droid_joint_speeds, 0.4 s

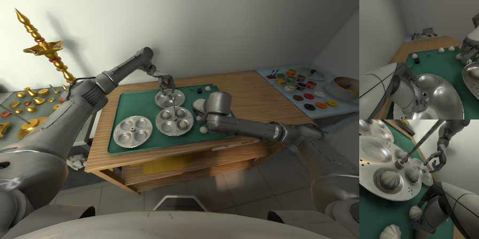R joints 46 44 -61 132 26 -86 45, 558 -100 38, 15 -21 -97, 81 59 0, 17, tips 15 28 134, 17 74 135, 7 47 74, -11 43 65. L joints 69 32 -50 57 105 -73 -25, 745 83 56, -36 -19 -91, -47 88 0, 24, tips 14 -23 135, 17 -78 136, 7 -47 80, -11 -43 71. Torso joints 641. Camera 133 1 535, 63 1 -78, 2 -100 0

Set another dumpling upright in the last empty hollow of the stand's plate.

[0.25, -0.10, 0.08, 0.33, 0.28, -0.39, 0.10, 0.99, 0.000, 0.002, 0.000, 0.000, 0.000, 0.000, 0.000, 0.003, -0.009, 0.000, 0.005, -0.007, 0.00, 0.00, 0.00, 0.00, 0.00, 0.00, 0.00, 0.77, 0.000, 0.000, 0.000, 0.000, 0.000, 0.000, 0.000, 0.000, 0.000, 0.000, 0.000, 0.000, 0.000]
